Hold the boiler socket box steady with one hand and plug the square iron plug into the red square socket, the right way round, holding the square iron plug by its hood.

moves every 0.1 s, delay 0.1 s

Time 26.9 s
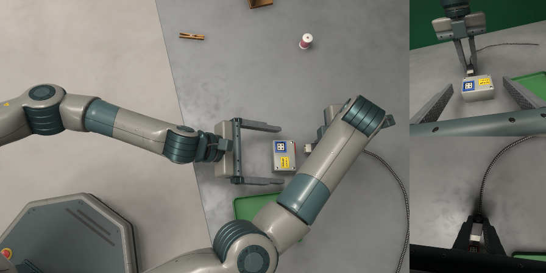C575 R579738303501600500501500400025e521676240 L551729297590544501501500400122e409707319

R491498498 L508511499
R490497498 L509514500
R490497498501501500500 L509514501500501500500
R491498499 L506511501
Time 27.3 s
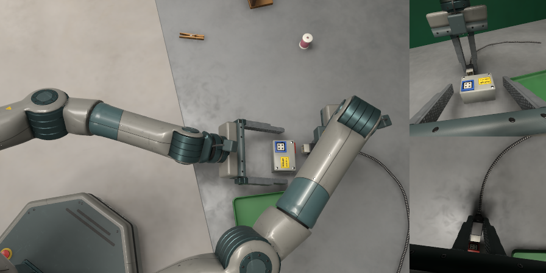C575 R577738303501600500501500400025e522678237 L555733297590544501501500400122e411707316

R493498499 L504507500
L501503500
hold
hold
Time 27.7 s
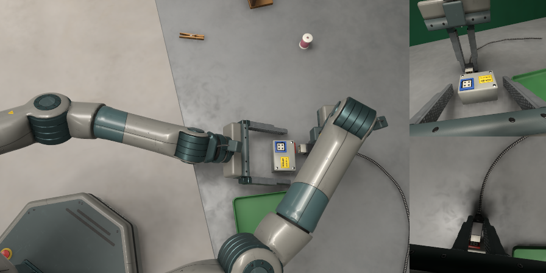C575 R575738303501600501500501400025e523679234 L557736298590545500500500400122e412707313

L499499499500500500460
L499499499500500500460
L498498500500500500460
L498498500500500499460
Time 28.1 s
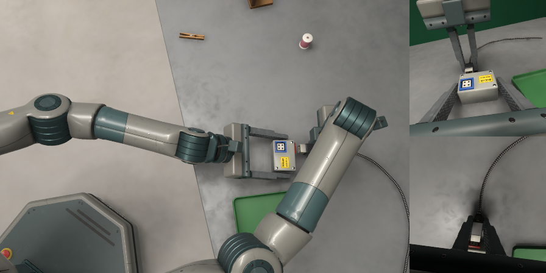C575 R575738303501600500500500400025e523679234 L557737298589545500500500400082e413707313

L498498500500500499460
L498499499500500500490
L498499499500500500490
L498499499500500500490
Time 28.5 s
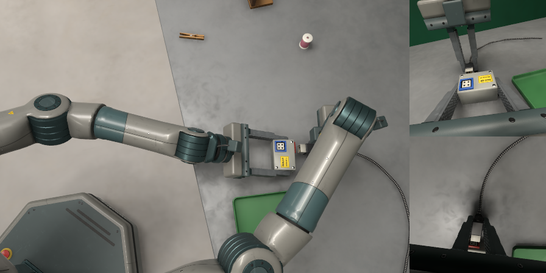C575 R575738303501600500500500400025e523679234 L557737298590544500500500400080e412707313

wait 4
R498499500500500498500
R498499500500500496500
R498499500500500493500
R497498500500500491500
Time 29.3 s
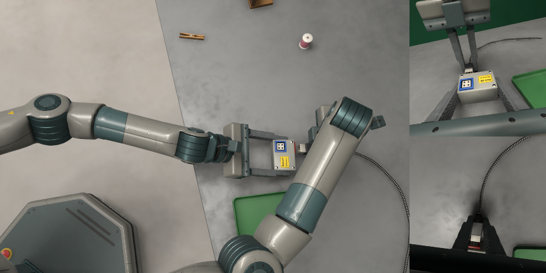C575 R575738303504600500500500400025e523679233 L557737298590544500500500400080e412707313

R497498500500501491500
R498498500500501493500
hold
hold
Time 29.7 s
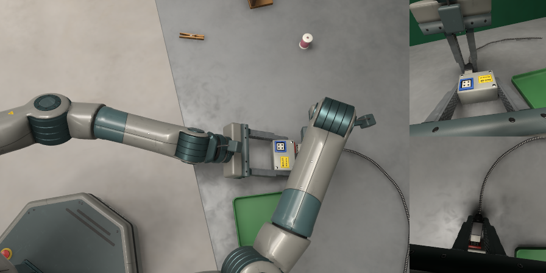C575 R575738303514599500500500400025e525681228 L557737298590544500500500400080e412707313

hold
R497498500500499499500
R495498500
R495498499
R494498499
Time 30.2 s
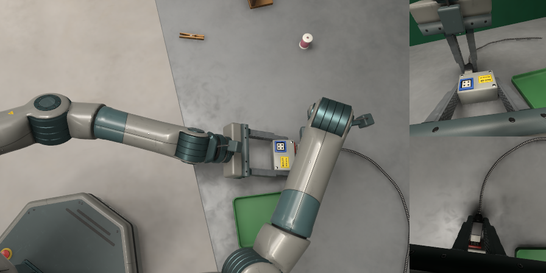C575 R574738303515599500500500400025e525681227 L557737298590544500500500400080e412707313

R494498499
R493498500
R494498500
R494498500
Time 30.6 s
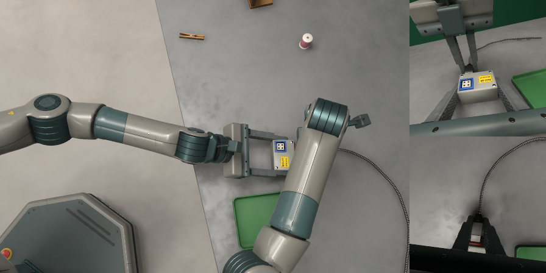C575 R573738303515599500500500400025e525681226 L557737298590544500500500400080e412707313

hold
hold
hold
R496499500 L501499500
R493498500 L502499500
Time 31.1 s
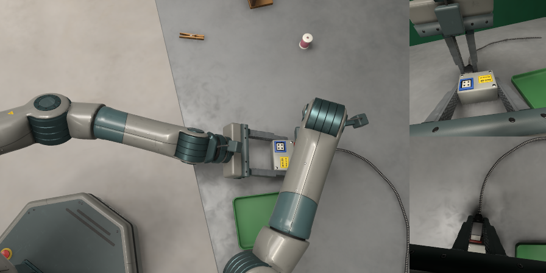C575 R571738303515599500500500400025e525681226 L557737298590545500500500400080e412707313

R491498500500499501500 L503499500500501499500
R490498499 L504499499
R489498499 L504499499
R487498500499499502500 L505500499500501499500
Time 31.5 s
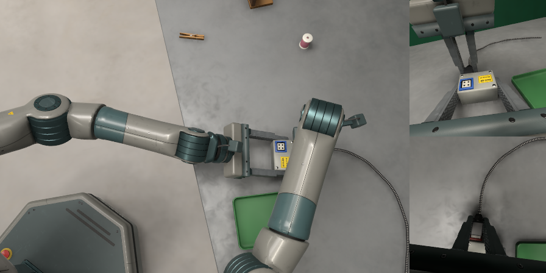C575 R570738303516599501500501400025e525682225 L557737298590545500500500400080e413707313

R486498500499499503500 Le507489495
R488498500 L505500500
L506500500
Le508487493
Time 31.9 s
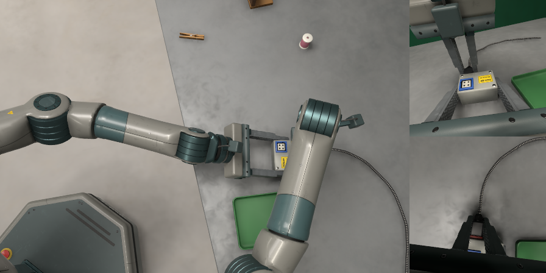C575 R570738303517599500500500400025e525682224 L558736298590544500500500400080e413705313

R488498501 L506500500500501499500
hold
hold
hold
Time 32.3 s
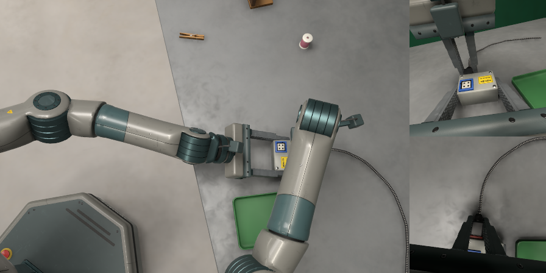C575 R569737303517599500500500400025e526682224 L558737298590544500499500400080e413704314

R489499500499499502500 L502500500500501500500
R491498499500499501500 L499499500500500501500
R493498499500500500500 L497499500
R496498499 L497498501
R499498499500500499500 L496498501500499501500
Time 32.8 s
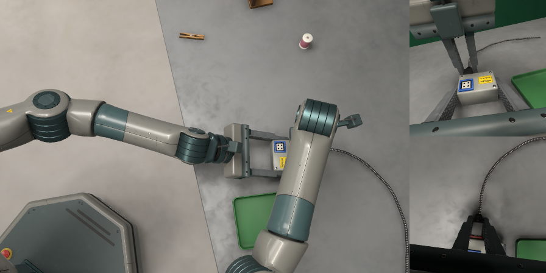C575 R569738303517599500500500400025e526682224 L557737298590544500499500400080e413704315

R501498500 L495498501
hold
R502498499500500498500
hold
hold
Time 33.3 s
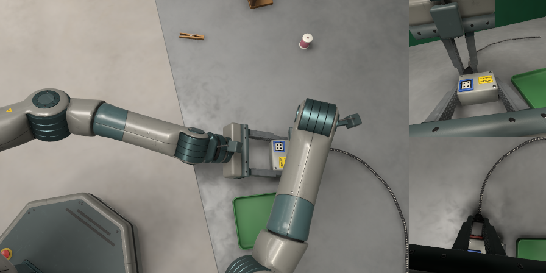C575 R568738303516599501500501400025e526682224 L557737298590544500500500400080e413704315

R500498499500500499500 L497498500
R499498499500500500525 L499498500
L499498500500500500500
hold
R498499500
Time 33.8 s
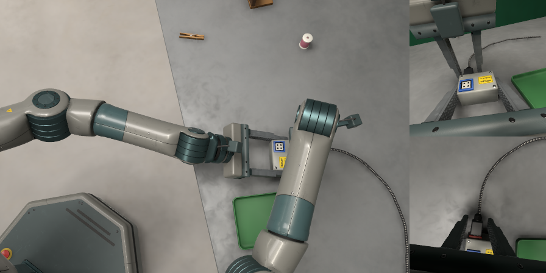C575 R568737303516599501500501400050e526682224 L557737298589545500500500400080e413704315

L498498500500500500524
hold
hold
hold
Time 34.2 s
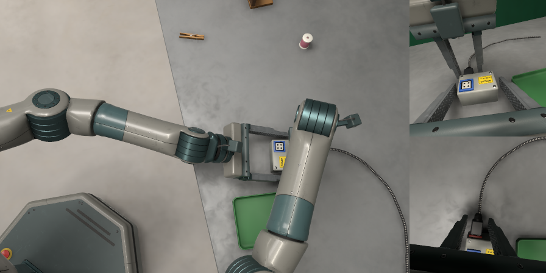C575 R568738303516599501500500400050e526682224 L557737298589545500500500400104e413704315

R499498500
R498494500 L495495500
R498489500 L491491500
R497480500 L484484500
R496472500 L479478499
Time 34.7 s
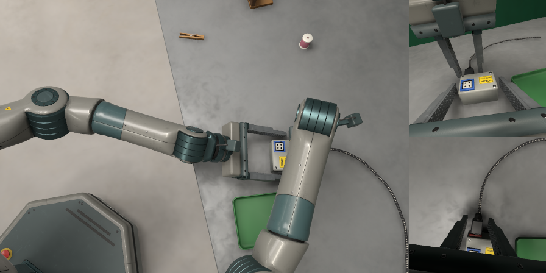C575 R568736303516599500500500400050e526681224 L555735298589545500500500400104e412704316

R495464500 L475470499
R495460499 L474465499
R496460500 L476463499e489488522
R497464500 L480467499e493486518
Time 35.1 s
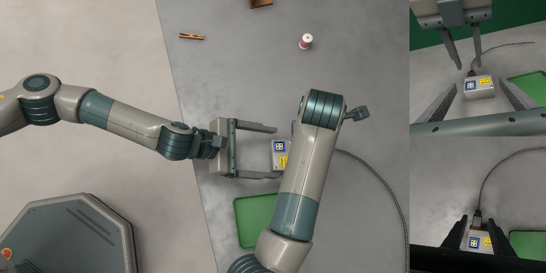C575 R567723303516599501500501400050e526676224 L547725298590545500500500400104e407704324

R497472500 L486474499e496488512
R498481499 L491482500e498491507
R498490499 L495489499e499495503
Le500497501
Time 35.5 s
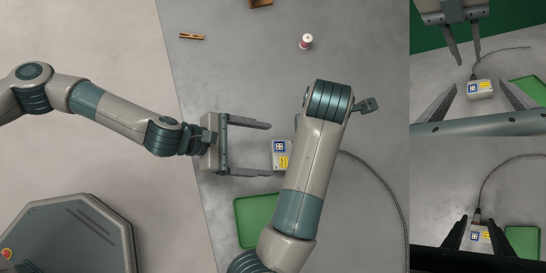C575 R566714303516599501500501400050e526671226 L543716298589545500500500400104e405700330

hold
hold
hold
hold
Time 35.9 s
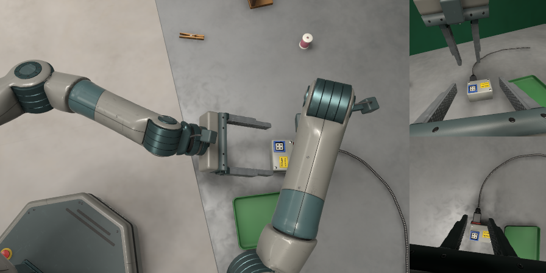C575 R566714303516599500500500400050e526671226 L542716298589545500500500400104e404699330

hold
hold
hold
hold
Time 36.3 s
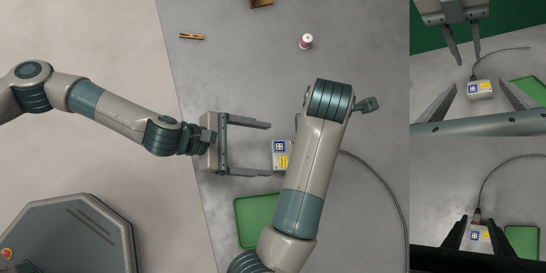C575 R566714303516599501500500400050e526671226 L542716298589545500500500400104e404699330

done
